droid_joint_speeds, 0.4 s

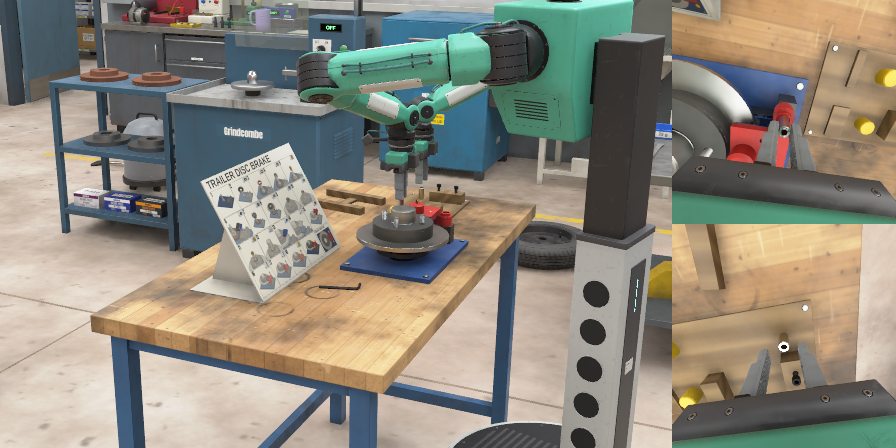R joints 74 41 -105 89 77 -66 38, 590 -247 70, -2 0 -100, 25 -97 0, 36. L joints 82 32 -114 118 70 -67 -74, 431 96 124, 0 -2 -100, 24 -97 2, 15. Torso joints 836. Base. Camera -921 2082 806, 59 -75 -30, -78 -62 0

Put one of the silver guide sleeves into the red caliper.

[0.00, 0.00, 0.00, 0.00, 0.00, 0.00, 0.00, 0.68, -0.09, -0.03, -0.04, -0.08, -0.09, 0.05, 0.00, 1.00, 0.000, 0.000, 0.000, 0.000]
